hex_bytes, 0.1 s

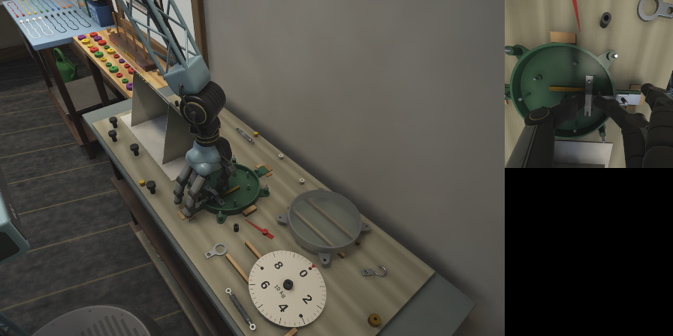R -100 674 621, 2 100 -1, -79 1 -62, 14, tips 0 -19 175, 30 98 174, 0 18 177, -30 98 174. Camera 722, 1 69 72, 100 -1 0

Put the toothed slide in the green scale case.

8038007C2800800800DFB8007F4803800800800800800800800800800
